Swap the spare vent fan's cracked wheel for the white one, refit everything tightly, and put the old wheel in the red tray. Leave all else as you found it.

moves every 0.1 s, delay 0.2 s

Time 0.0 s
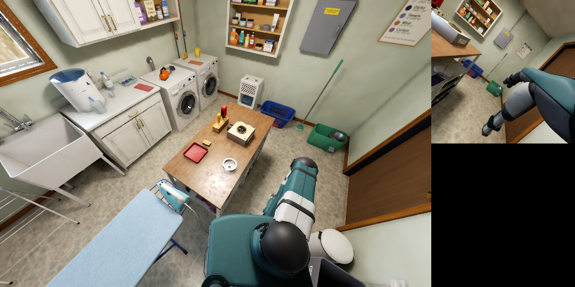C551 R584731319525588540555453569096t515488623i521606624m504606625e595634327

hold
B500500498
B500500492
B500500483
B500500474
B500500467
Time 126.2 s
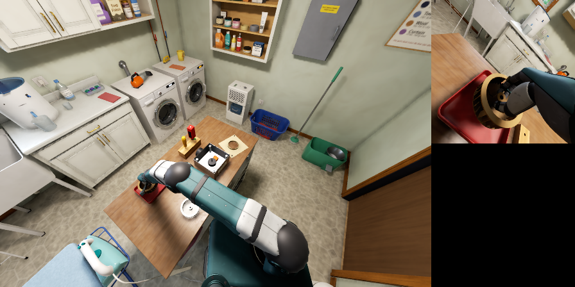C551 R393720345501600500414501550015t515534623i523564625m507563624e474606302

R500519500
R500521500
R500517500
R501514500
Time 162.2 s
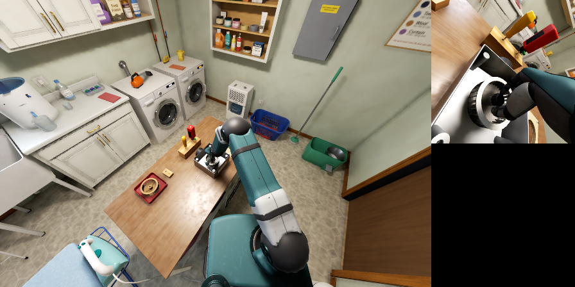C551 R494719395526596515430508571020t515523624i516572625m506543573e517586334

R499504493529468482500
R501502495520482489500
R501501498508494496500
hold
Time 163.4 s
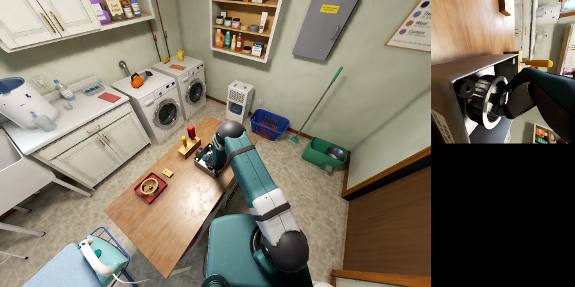C551 R494719394532577556409509540013t515526624i515566625m506543574e515589334

R501497506476528516500m500500497
R502497506475536520500t503522493i503479493m500500497
R503498506478539521500m500500497
R503499505483541522500t502520493m500500497
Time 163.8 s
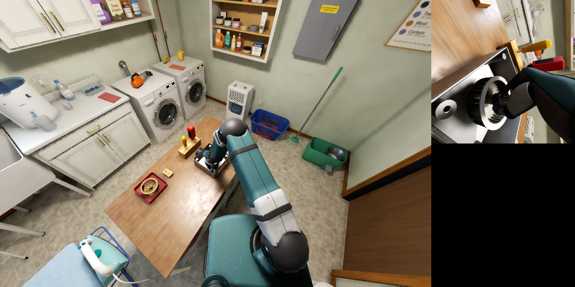C551 R494719395529592525422507563011t515528624i515565625m506543571e516586333

R504500503487542523500t502519494i503481494m500500497
R505500501492542524500t502517495i503484495m500500497
R505501500495542526500t502515496i502486496m500500497
R505501499499540528500t502513496i501487496m500500497
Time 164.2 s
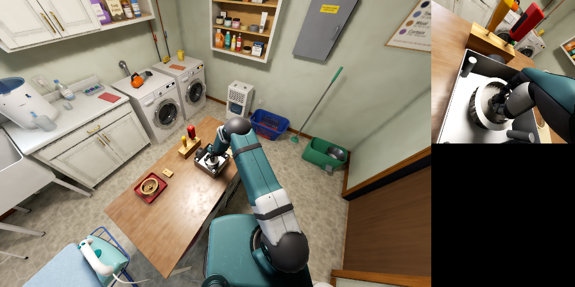C551 R494719395494599491478508597011t515528624i516565625m506543566e521586335

R505502497503538530500t503512497i501488497m500501498
R505504496508535533500i501489497
R505504495511530533500i502488497m500501499
R503503496508518522500m500501499
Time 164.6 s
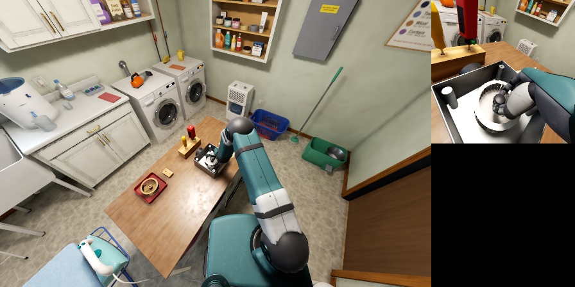C551 R495719395450586511532507594012t514527624i515565625m506544563e522589337

hold
hold
R500500500
Rt502508498i501492498
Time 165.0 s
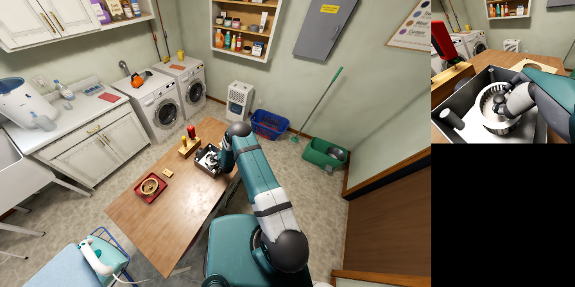C551 R495719394437574525545508589012t515528624i516566625m506545563e522594338

R500500500499499499500t500503499i500497499
R499500501498497495500t500499500i500501500
R497498503494486483500t500497500i500503500
R495497504490474470500t500496500i500504500
R495496504491465466500
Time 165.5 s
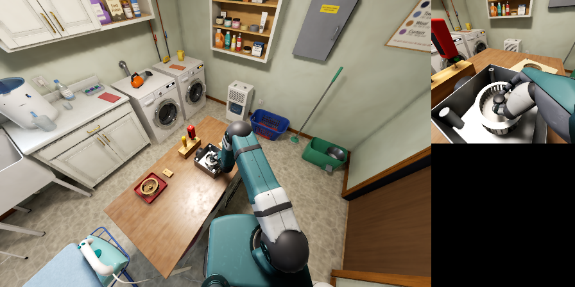C551 R495720394441578520542508591014t515526624i516567625m506545563e522591337

R495496503495461468500i500502500m500499503
R494497502500459471500i500502500m500499507
R494499500504457473500m500499508
R494499499508457475500m500499507
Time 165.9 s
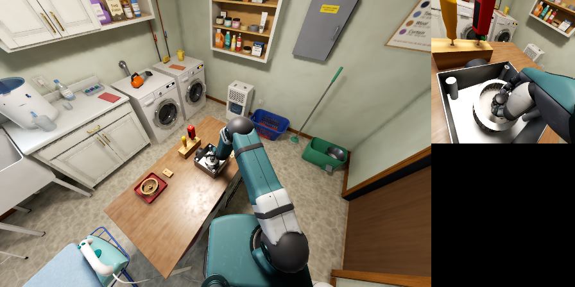C551 R495719395483598491493507599019t515523624i516570625m506544564e521586335

R495500497512457477500m500500505
R496501495517458478500
R497502494521460478500
R498503493527463479500m500500501
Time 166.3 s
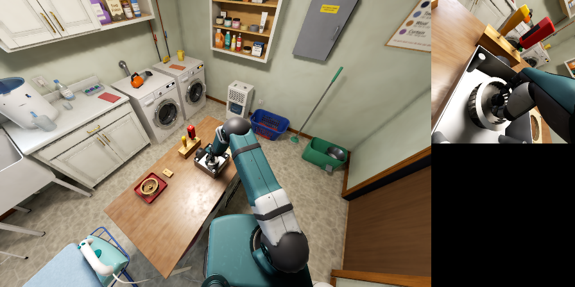C551 R494719395522597509436508576020t515523624i516572625m506543573e517586334

R500504493529468482500
R501502495520482489500
R500501498508494496500
R500500500
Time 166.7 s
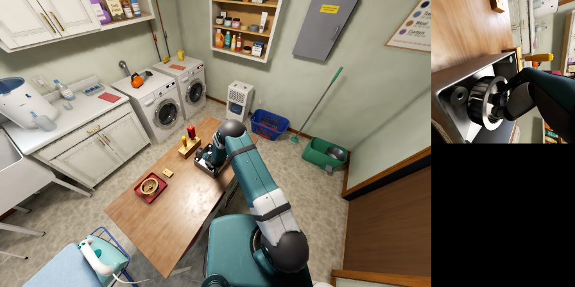C551 R494719394532576557408509539020t515523624i516572625m506543574e514590334

hold
Rt500504500i499496500
R500500500498501501500
R500500501497502501500i500496500
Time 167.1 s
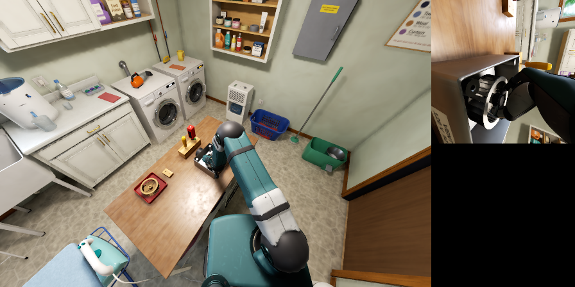C551 R494719394531573561407509537019t515523624i515571625m506543574e514590334

R500499501497502501500t500499500i501500500
R500499501497502501500t501504499i501495499m500500499
R500500501498502501500t501512497i501487497m500500497
R500500501496504503500t502521494i502479493
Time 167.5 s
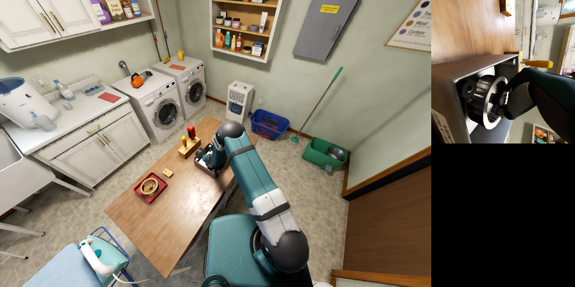C551 R494719394532576556408509539015t515525624i516568625m506543574e514589334

R501499503485515509500t502521494i503480493m500500497
R501497506475528516500t502522493m500500497
R502497507474535519500m500500497
R503498506478539521500m500500497
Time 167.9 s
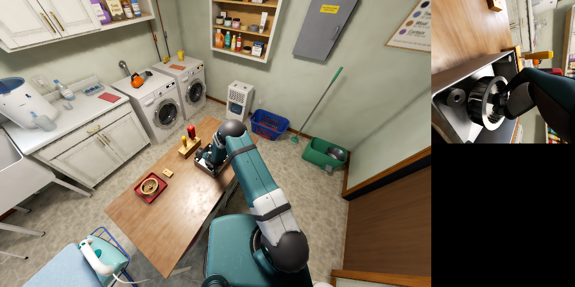C551 R494719395531590531419508558011t514527623i516565624m507543570e516587334

R503499504484541522500m500500497
R504500503488542523500
R505500502491542524500t504521493m500500497
R506501500495542526500
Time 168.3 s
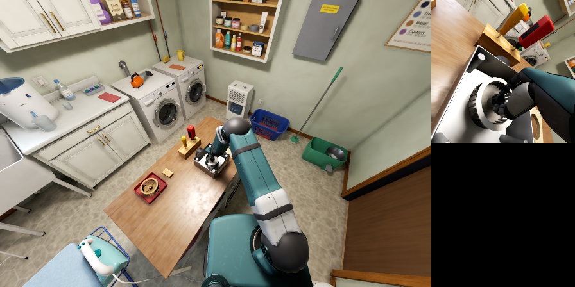C551 R494719395505600494464508593011t514528623i516565625m507543566e520586335

R506501498499541528500
R505502497503539530500t504521494m500501498
R505504496508535533500
R505504495511530533500
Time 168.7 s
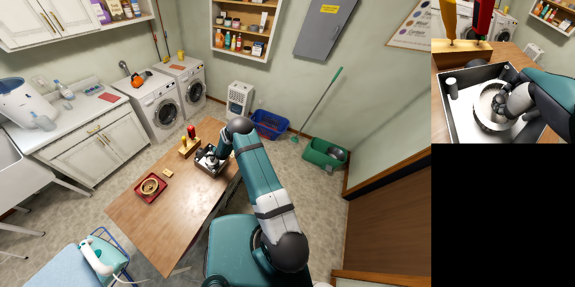C551 R495719395460592502521508597011t514528623i516565625m507544564e522588336

R503503496508517521500t504519494i502482494m500501500
R501501499503505507500t504518495i502484495
Rt503516495i502485495
Rt503515496i502486496
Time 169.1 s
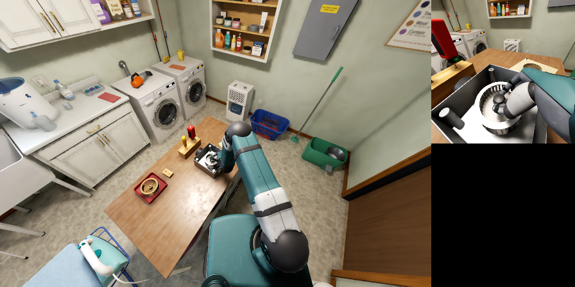C551 R495719394437574525545508589012t515528624i516565625m507545563e522594338

Rt502511497i501490497
Rt500504499i500496499
R499500500498497496500t500499500i500501500
R497498503493486482500t500497500i500503500
R495497505489473470500t500496500i500504500
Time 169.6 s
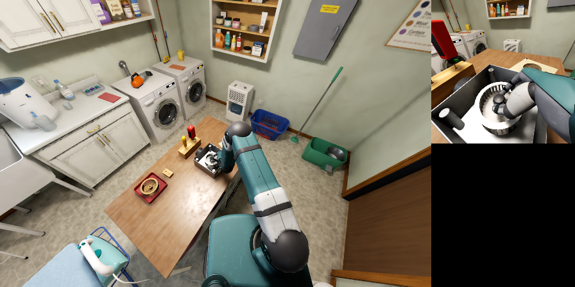C551 R495720395439576523544508589014t515527624i515566625m507545563e522593338

R494496504491465467500
R495496503496461469500t500497500i500501500
R495497502500459471500i500501500m500499505
R494499500504457473500m500498507
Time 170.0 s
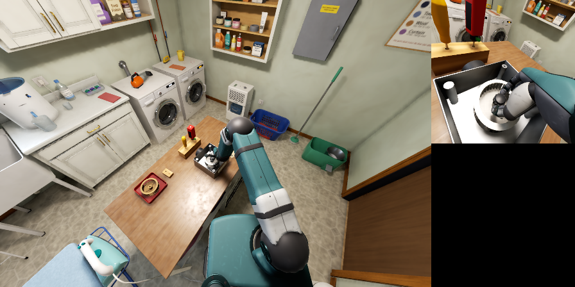C551 R495719395477597493500507600019t515523624i515570625m507545563e522587335

R494500498508457475500i500502500m500498507
R495500497512457476500i500502501m500500506
R496500495517458478500m500500504
R497502494521460479500m500500503
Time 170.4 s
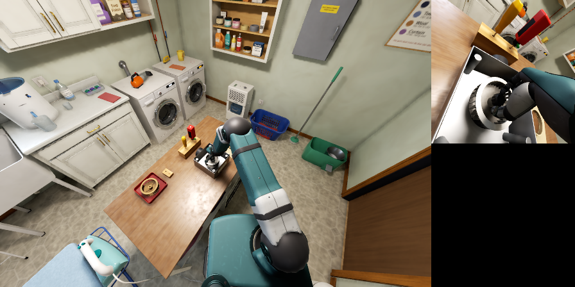C551 R494719395519598504442508581020t515522624i515571625m507543571e518586334

R498503493527463480500
R499504493530468482500
R500502496520482489500
R501501498507494496500
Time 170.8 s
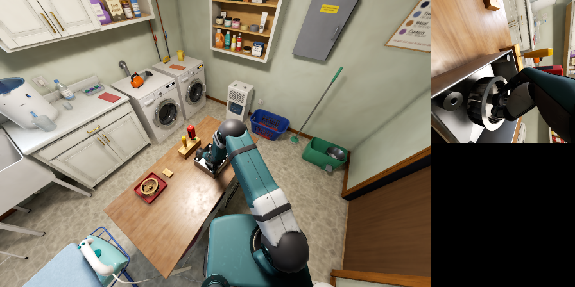C551 R494719394531578554409508541021t515521624i515572626m507543574e515589334

R501500500
hold
Rt500504501i499494500
R500500500498501501500
R500500500497502501500t500504500
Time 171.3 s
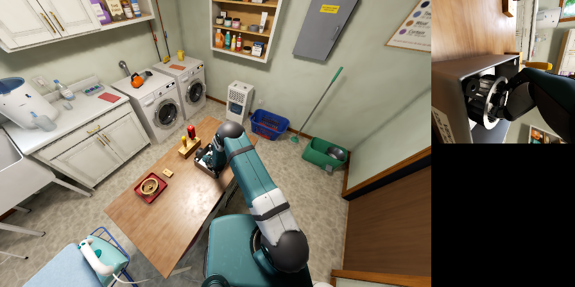C551 R494719394531573561407509537021t515522624i515572626m507543574e514590334

R500499501497502501500t501503499i501495499
R500499501497502501500t500503500i500499500
R500499501498502501500i500499500
R500499501496504503500t500504499i501494499
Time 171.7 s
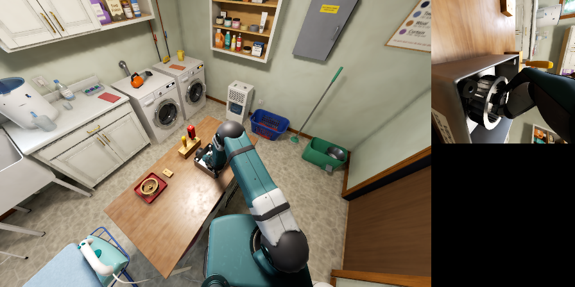C551 R494719394532576557408509539014t515526624i515566626m507543574e514589334

R501499504485515509500t501510497i502488497m500500498
R501498506475528516500m500500497
R502497506475535520500t501507499i501493498m500500497
R503498505478539521500t501506499m500500497
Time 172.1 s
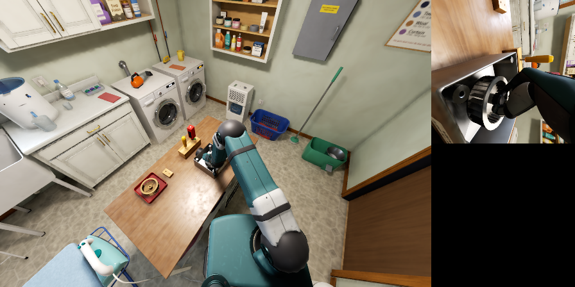C551 R494719395531587538415508552012t515527624i516565625m507543573e516587334

R504499504483541522500t501505499m500500497
R505499503487542523500i500495499m500500497
R505500501491542524500t501504499m500500497
R506501499495542525500t501505499
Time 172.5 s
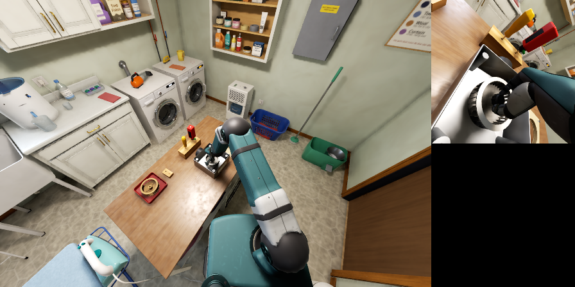C551 R494719395509599496457508590013t515526624i516565625m507543569e520586335

R506501498500541528500t502504499m500501498
R506502497504539530500i501495499
R505504495508535533500m500501500
R505504495511530533500
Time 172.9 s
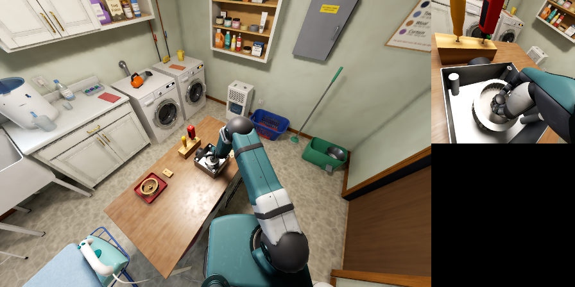C551 R495719395466594498515508599013t514526624i515566626m507544566e522588336

R504502496508518521500t502506499i501492498
R501501498504506508500t502509498i501490497m500500499
Rt502510498i501489497m500500498
Rm500500497
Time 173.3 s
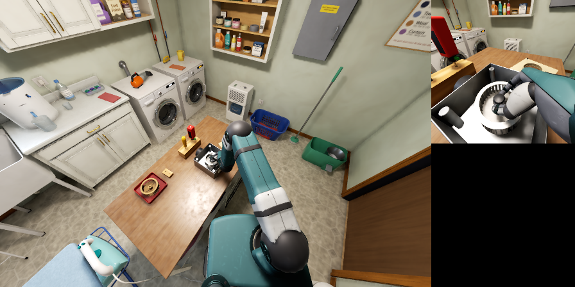C551 R495720394437574525546509589014t515526624i515566626m507544566e522594338

Rt502508499i501491498m500500499
R500499500499499498500t500502499i500497499m500500501
R500499500498496495500t500499500i500501500
R497498502494486483500t500497500i500503500
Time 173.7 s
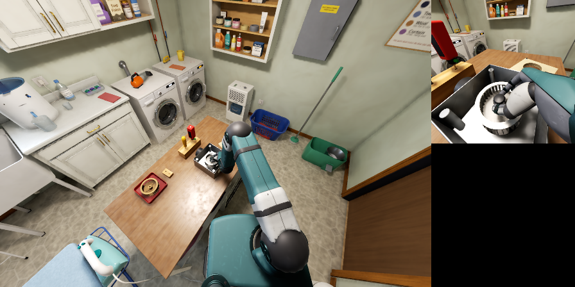C551 R495720394437574525545508589013t515527624i515566625m507544564e522594338

R496497504489474471500t500496500i500504500
R495496505491465466500
R494496504495461468500t500498500i500503500m500499503
R494497502500459471500m500499505
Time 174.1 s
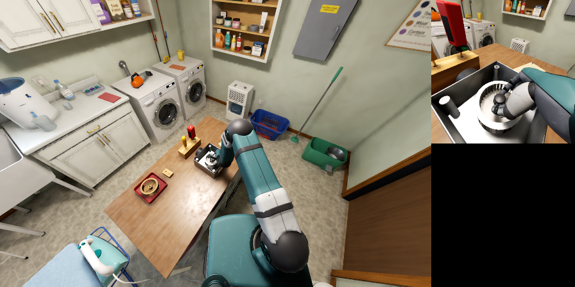C551 R495720395460591502522507597018t515523624i515569625m507544565e522588336

R494498500504457473500m499500506
R495499498508456475500m499500505
R495500497512457477500m500499503
R496501495517458478500m500500502
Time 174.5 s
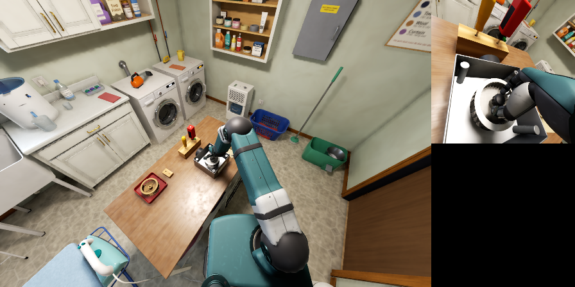C551 R494719395506600494462508592020t515522624i515572625m506544571e519586334

R497502494521460479500m500500502
R499503493527463480500
R500504493530468482500
R500502495520481489500
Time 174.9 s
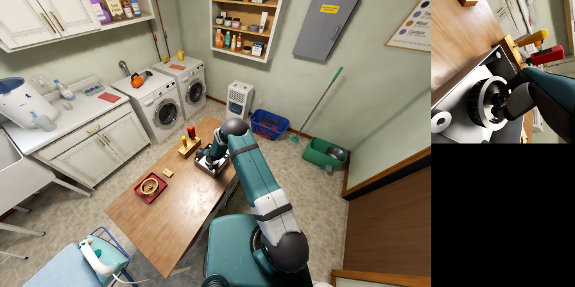C551 R494719395531589534417508556020t515522624i515572626m506543574e515587333

R500501498507494496500
hold
hold
R500500501499501500500t500504500i500494500
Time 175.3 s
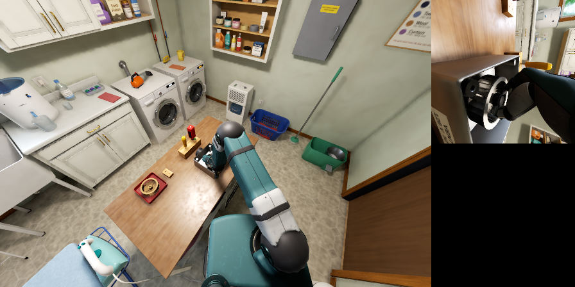C551 R494719394531573561407509537020t515522624i515572626m506543574e514590334

R500500501497502501500
R500499501497502501500t500504500
R500499500497502501500t500501500i500497499
R500499500497502502500t501509498i502489497m500500498
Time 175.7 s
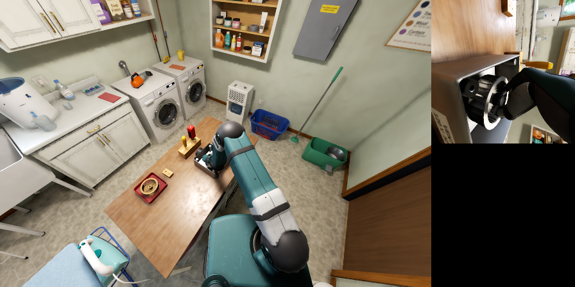C551 R494720394531575558408509538015t515525624i515567626m506543574e514590334

R500499501495504503500t502518495i503481494m500500497
R501499504485515509500t502522493i503478492m500500497
R502498505476528516500t502522493i503480493m500500497
R502497506475536520500i503479493m500500497
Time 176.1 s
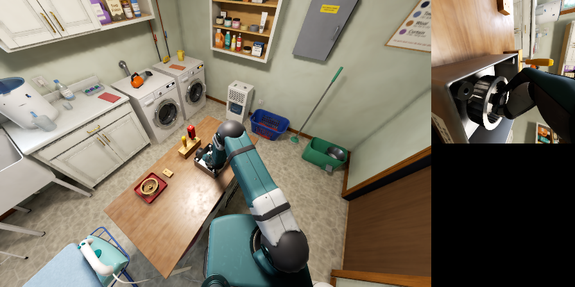C551 R494719394532581550410508544012t515527624i516564625m506543572e515588333

R503498506478539521500t502520494i503480493m500500497
R504499504483540522500t502519495i503481494m500500497
R505499503488541522500t502517496i503483495m500500497
R505500501491542524500t501514497i502486496m500500497
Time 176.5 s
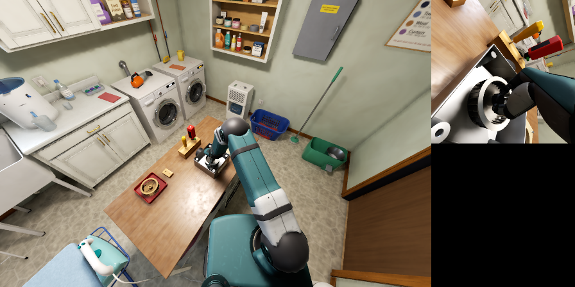C551 R494719395518598503444508582011t515527624i515564625m506543568e519586334

R505501500495542526500t501510497i501489497m500500497
R506501498499541528500t502507498i501492498
R506502497503539530500t502505499i501494499m500501498
R505504495508535533500t502504499i501495499m500501500
